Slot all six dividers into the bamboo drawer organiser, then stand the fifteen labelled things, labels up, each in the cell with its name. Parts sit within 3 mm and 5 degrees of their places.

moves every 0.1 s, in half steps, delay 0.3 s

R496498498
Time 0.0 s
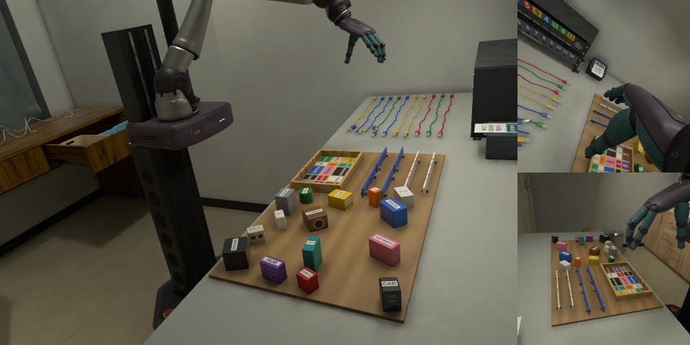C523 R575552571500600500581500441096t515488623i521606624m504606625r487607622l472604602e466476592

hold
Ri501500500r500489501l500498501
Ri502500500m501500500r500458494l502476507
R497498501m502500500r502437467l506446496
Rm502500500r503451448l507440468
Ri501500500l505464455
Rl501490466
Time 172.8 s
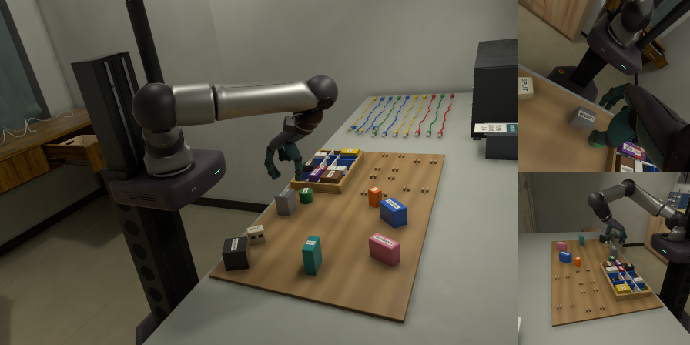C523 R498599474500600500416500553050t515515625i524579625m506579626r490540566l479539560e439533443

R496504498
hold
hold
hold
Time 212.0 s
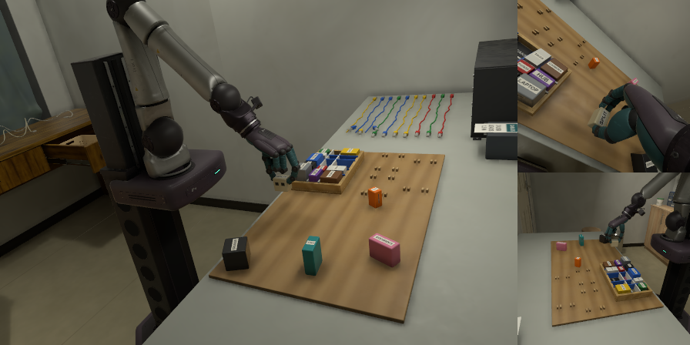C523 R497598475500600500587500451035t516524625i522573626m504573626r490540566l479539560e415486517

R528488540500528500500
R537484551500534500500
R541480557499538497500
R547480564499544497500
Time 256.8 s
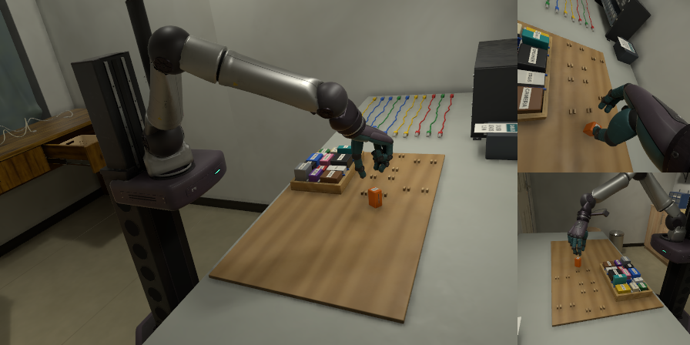C523 R551602467500600500590500544036t515522624i523572626m506572625r490540566l479539560e449512464

hold
hold
hold
R497498501
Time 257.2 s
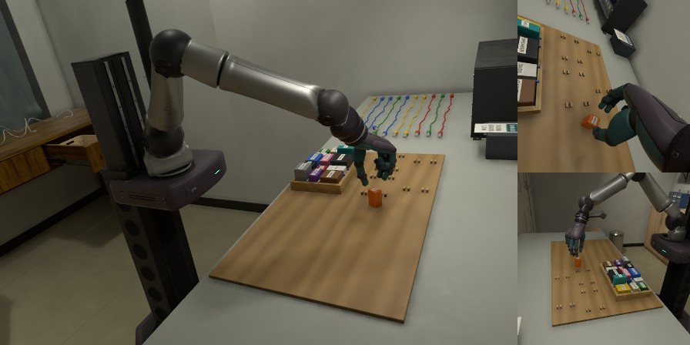C523 R551604464500600501591500542036t515522624i523572626m506572625r490540566l479539560e449513463

hold
R497498503
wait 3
R500510500
R500522500498502499500
R500530500
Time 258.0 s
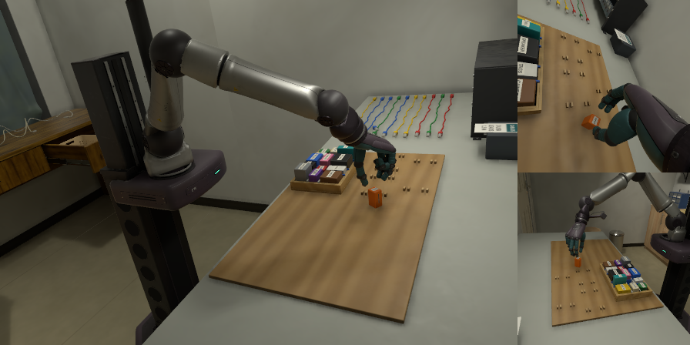C523 R551604465500600500591500542036t515522624i523572626m506572625r490540566l479539560e449513463

R499530502
R497528501
R497524501
R498518499
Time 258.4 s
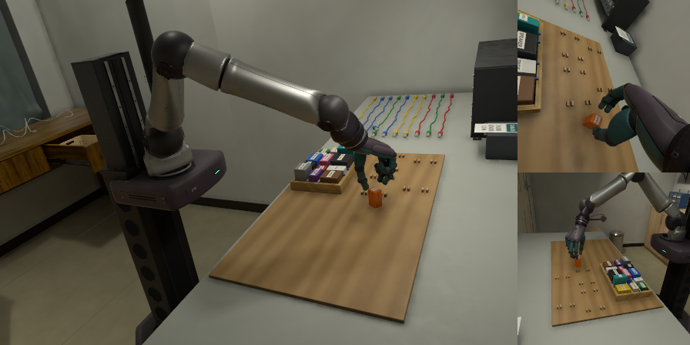C523 R551608465500600500591500541036t515522624i523572626m506572625r490540566l479539560e451515462

R498512499
hold
hold
hold
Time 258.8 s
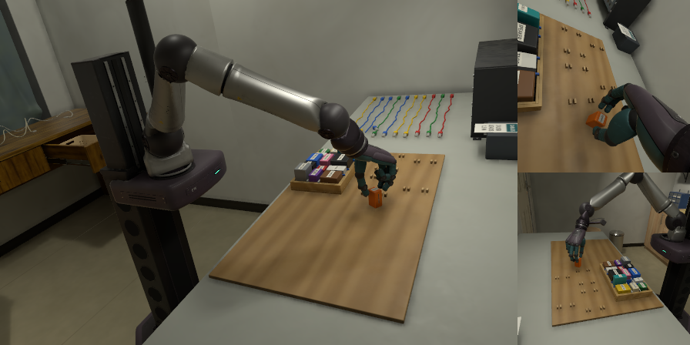C523 R551612465500600500591500541036t515522624i523572626m506572625r490540566l479539560e451516461

hold
Rt501508501i499497501m498496501
hold
Rt501509500i499497500
Rt501507499i499495499m499496500
Ri499495500m500496500
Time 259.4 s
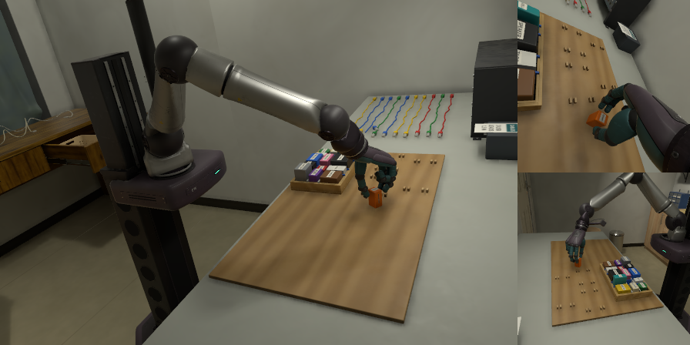C523 R551612464500600500591500541030t515525625i523571626m505570626r490540566l479539560e452517461

Rm500495500
Rt500506499
Rt500510498i500495500m500495500
Rt500511497i500495499m500495499
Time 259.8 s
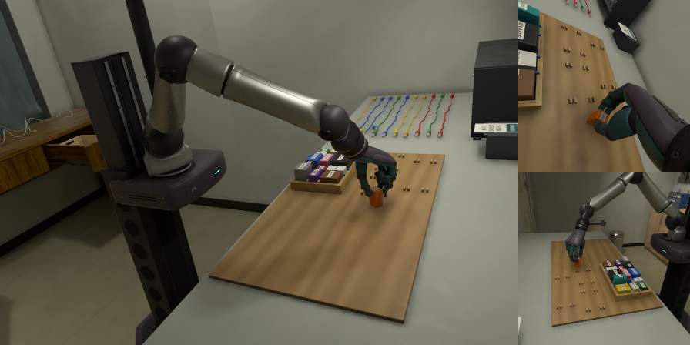C523 R551612464500600500591500541020t516531625i521567627m504566626r490540566l479539560e452517461

Rt500511497
Rt499511497
Rt499512497
hold
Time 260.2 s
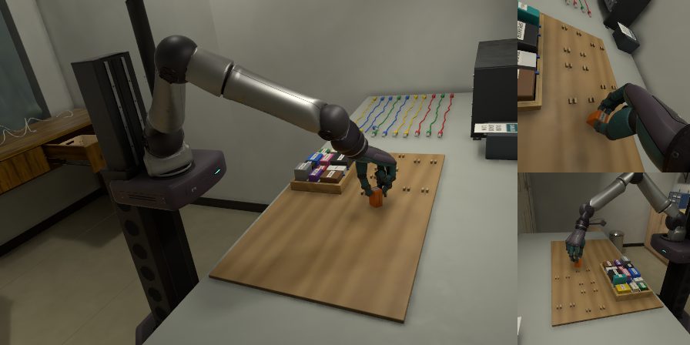C523 R551612464501600500591500541019t516532625i522566627m503565627r490540566l479539560e452517461

hold
hold
R497490501
R498478504500502500500
R496462514500512500500
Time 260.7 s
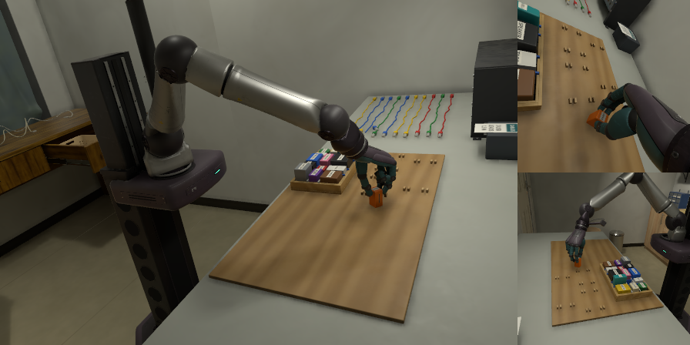C523 R551612464500600500591500541019t516533625i522566627m503566627r490540566l479539560e451517461

R493452525500526500500
R490450544500544500500
R487454560500558500500
R486462568500566500500
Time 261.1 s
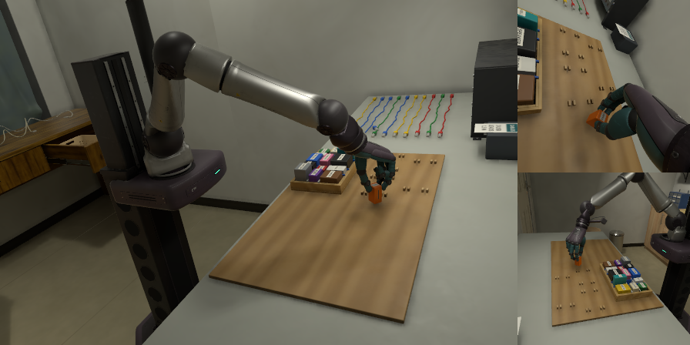C523 R551607467500600500594500533019t516533625i522566627m503566627r490540566l479539560e450512464

R485468570498570499500e506430653
R485472565499568497500e507444655
R487474562499564497500e507460651
R488474558501560498500e506472642
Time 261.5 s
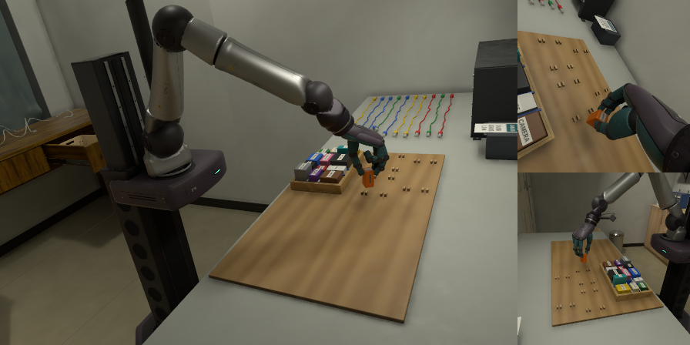C523 R549601476500600500600501501019t516533625i522566627m503566627r490540566l479539560e450499486

R488476558501560498500e504484632
R488478562500564500500e500490622
R487476566498568499500e496498610
R487476571498574499500
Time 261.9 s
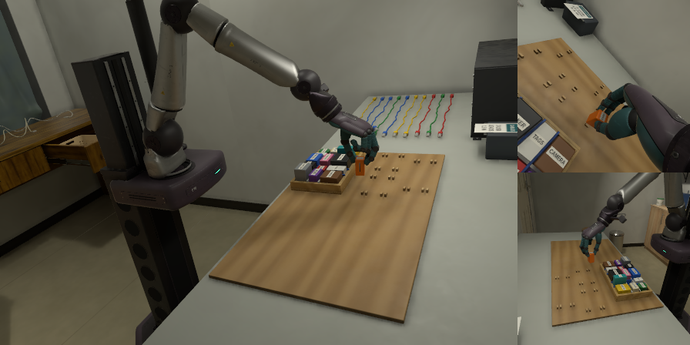C523 R547598487500600500594500466019t516533625i522566627m503566627r490540566l479539560e451493510

R485472576496582498500
R483472584498588499500
R483474591498592499500
R480480592498592499500
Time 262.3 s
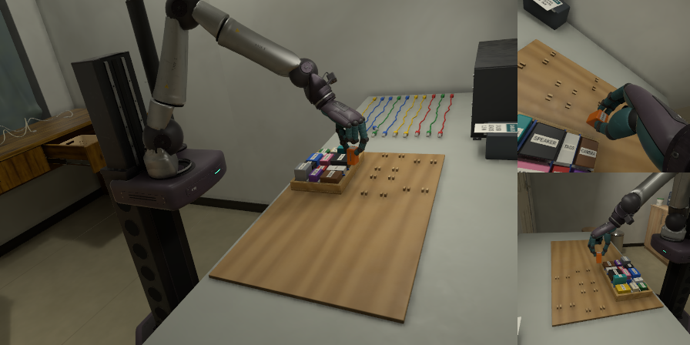C523 R545594498500600499572499431019t516533625i522566627m503566627r490540566l479539560e450493527

R480484592498594499500
R480486592499594502500
R481490594499592502500
R480500592501588503500
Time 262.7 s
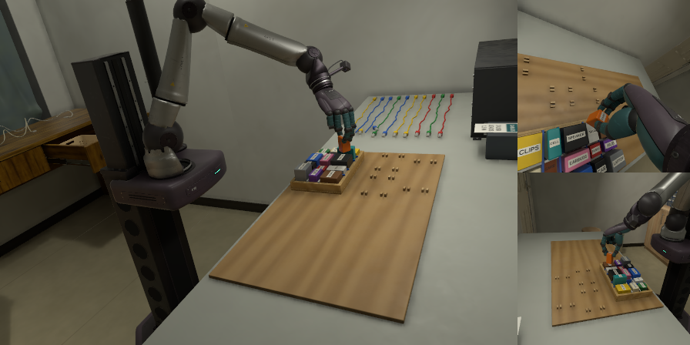C523 R542590515501600498521498402019t516533625i522566627m503566627r490540566l479539560e453497540

R481512585501584503500
R483530569501570503500
R488550549501550503500
R491560531503528503500
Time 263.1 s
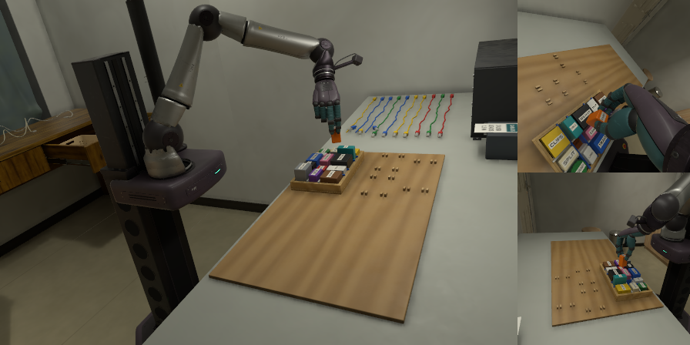C523 R539589527500600497476497403019t516533625i522566627m503566627r490540566l479539560e461506550

R494558513504514502500
R498544506
R497530501
R497516501500500500500
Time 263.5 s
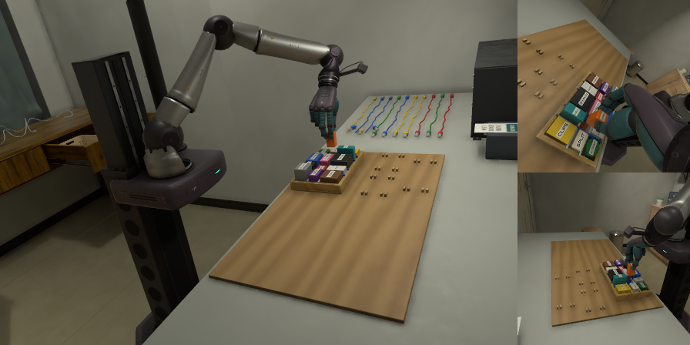C523 R538598534498600497455497411019t516533625i522566627m503566627r490540566l479539560e467513554

hold
hold
hold
hold
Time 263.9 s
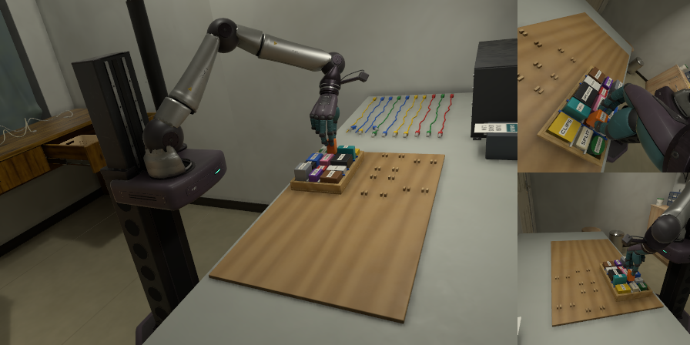C523 R538602534498600498454497411019t516533625i522566627m503566627r490540566l479539560e468515555

R496502498499500502500
R496504498
R496508498499498502500
R498508499499498502500
R498510499
R498510499
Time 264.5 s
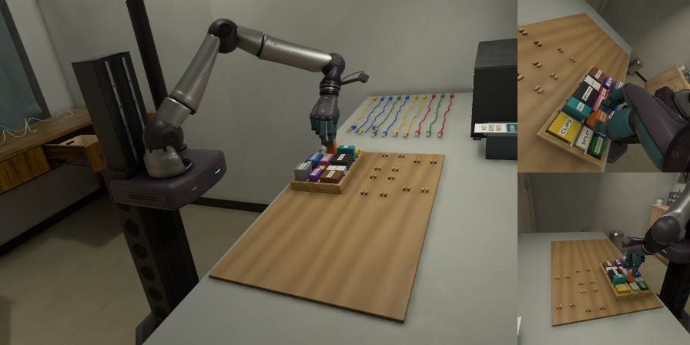C523 R538602534497600497455497411019t516533625i522566627m503566627r490540566l479539560e469515555

R498510499
R496510498
R498512499
R498512499
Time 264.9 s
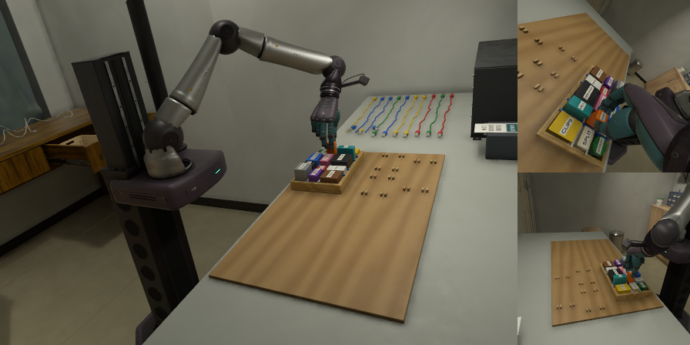C523 R538604534497600497455496411019t516533625i522566627m503566627r490540566l479539560e470516555

R498512499
R496508498
R496506498
hold
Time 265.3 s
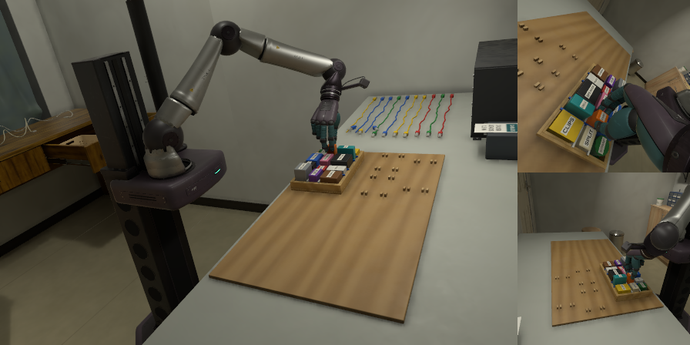C523 R538607534497600497455496411019t516533625i522566627m503566627r490540566l479539560e470517556

Rt498502499
Rt498504498i500496499
hold
Rt498507498
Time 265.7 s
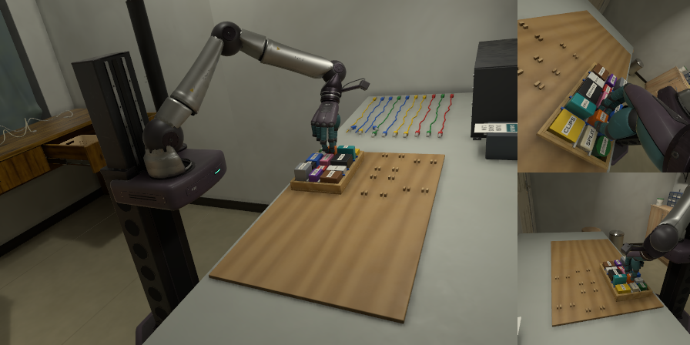C523 R538607534497600497455496411019t515532625i522566627m503566627r490540566l479539560e470517556

Rt499511498
Rt499509498i500498500m500497499
R497496501t500503499i500499500m500499500
R498494499t500498500i500501500m500501500
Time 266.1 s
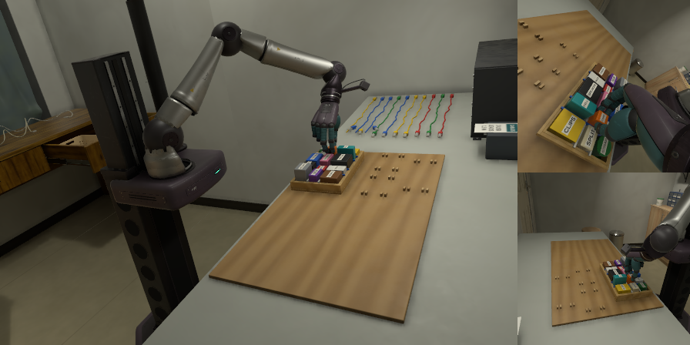C523 R538608534497600497455496411019t514530625i522565627m503564627r490540566l479539560e471517556

R498492499t500496500i500503500m500503500
R498488499t500495500i499505500m500505500
R498480499t501493500i500506499m501506499
R496472498i501504499m502504499
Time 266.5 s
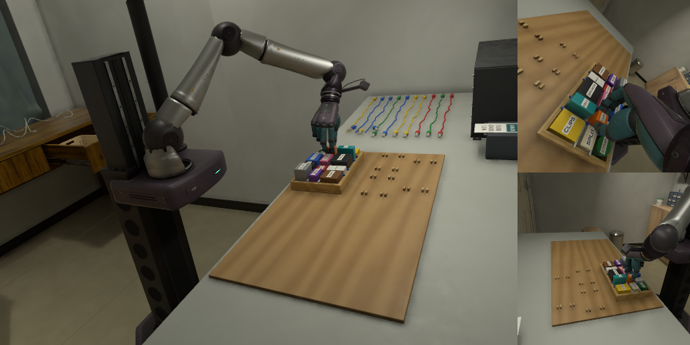C523 R538607534497600497455496411022t514529625i522566627m503566627r490540566l479539560e470517556

R496456494500494500500t501498499i502501499m502501498
R496442485500484500500
R495440467501466498500
R492444449501446498500m501500500
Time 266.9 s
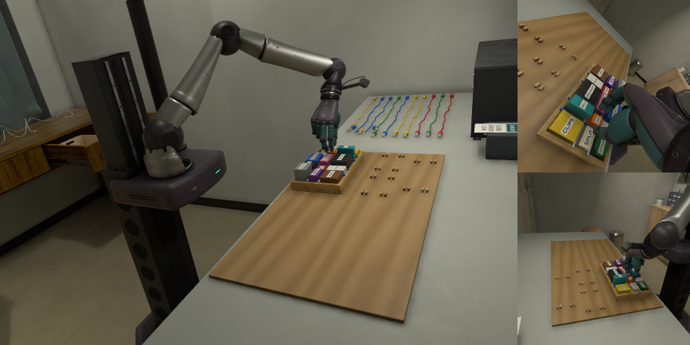C523 R538604534497600497456496411035t515522625i522572626m505572626r490540566l479539560e469515555

R488454432501428498500
R488460423501416498500
R486466416500410500500
R487470414500408500500
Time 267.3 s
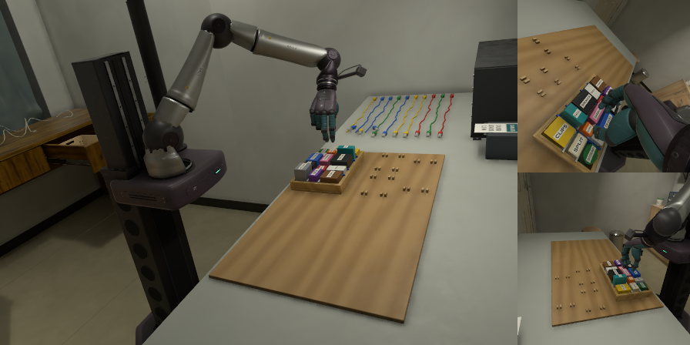C523 R537595528498600497476497403033t515523624i523571626m506571625r490540566l479539560e460506550

R487474414500406500500
R486474416503406499500
R486474416503408499500
R487474418503410499500
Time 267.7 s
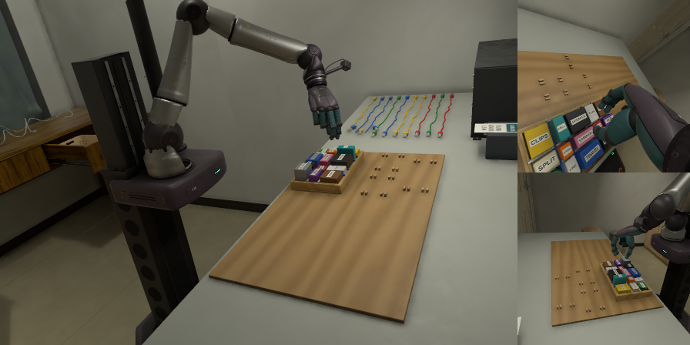C523 R536589514499600497527497404033t515523624i523571626m506571625r490540566l479539560e447494538

R489478425501418498500
R490478432501428498500
R491480440501436498500
R491480444500440500500
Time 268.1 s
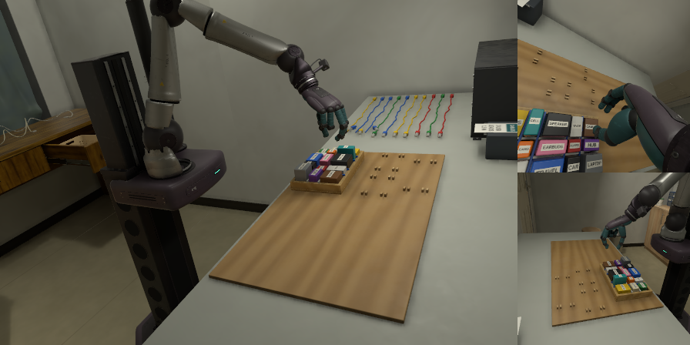C523 R534586501500600499572500431033t515523624i523571626m506571625r490540566l479539560e435488525

R493482445498442499500
R492484447498444499500
R493484445501442498500
R492486442500438500500
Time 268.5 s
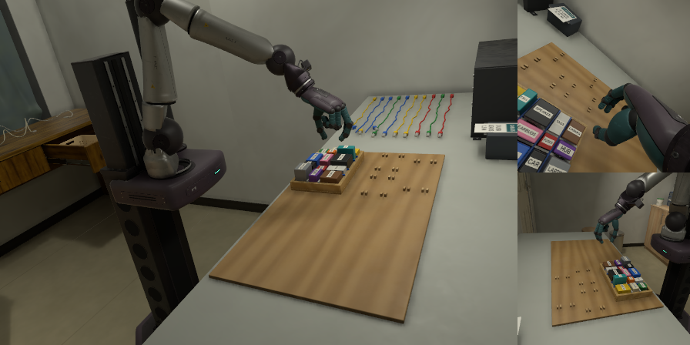C523 R533583491500600500593500462033t515523624i523571626m506571625r490540566l479539560e432487516

R492488442501438498500
R492494447501442498500
R494498454501450498500
R493504465501460498500
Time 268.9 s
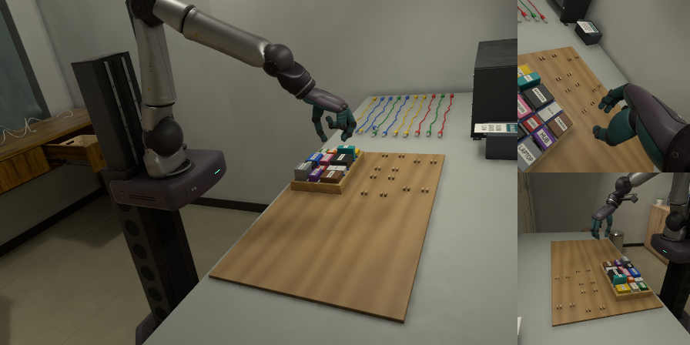C523 R532580482500600500600500495033t515523624i523571626m506571625r490540566l479539560e432488508

R494508473500470500500
R495510482500482500500
R497510492500490500500
hold
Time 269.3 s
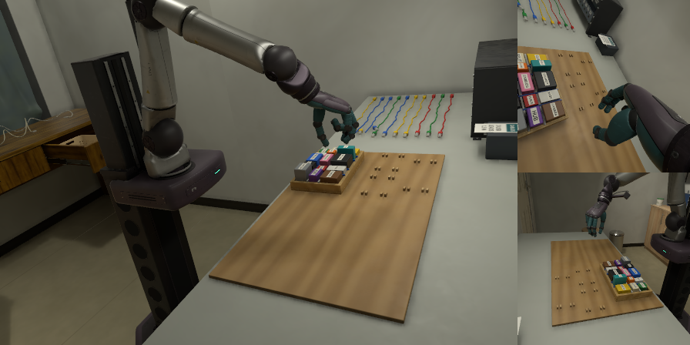C523 R532581474500600500597500522033t515523624i523571626m506571625r490540566l479539560e436490500

R498502499
hold
hold
hold
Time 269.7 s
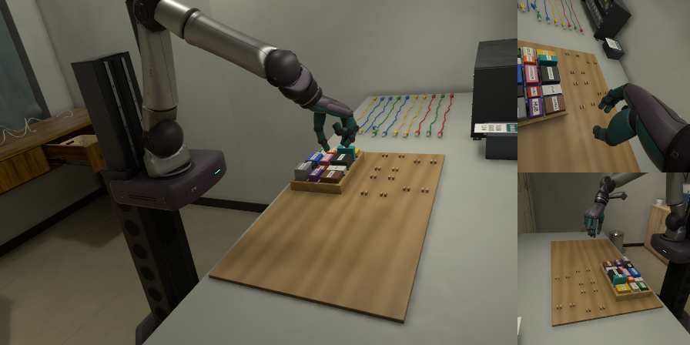C523 R532582473500600500596500529033t515523624i523571626m506571625r490540566l479539560e437490499

hold
hold
R498500499
hold
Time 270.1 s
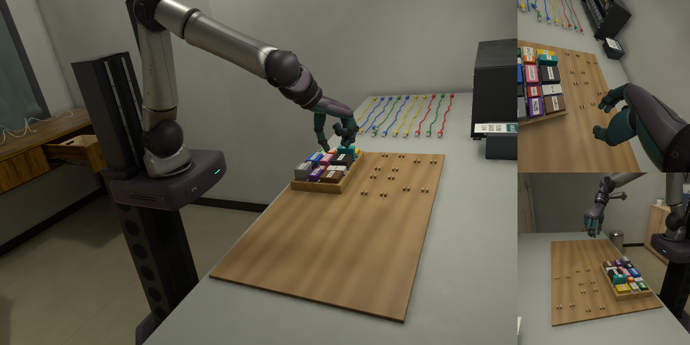C523 R532582473500600500596500529033t515523624i523571626m506571625r490540566l479539560e437490499

hold
hold
hold
hold
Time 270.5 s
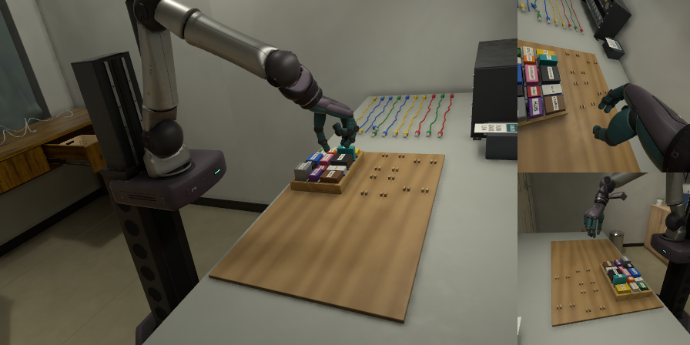C523 R532582473500600500596500529033t515523624i523571626m506571625r490540566l479539560e437490499

done
